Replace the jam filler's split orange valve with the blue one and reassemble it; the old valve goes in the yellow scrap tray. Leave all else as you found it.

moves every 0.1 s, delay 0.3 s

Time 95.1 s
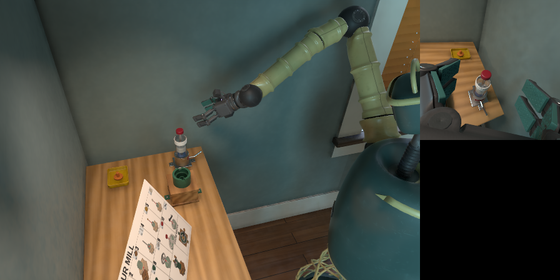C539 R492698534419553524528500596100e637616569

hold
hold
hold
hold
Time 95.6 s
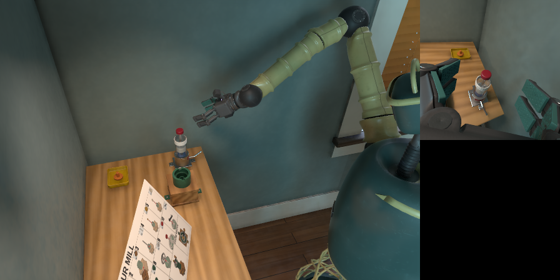C539 R492698534419553524528500596100e636616569

done
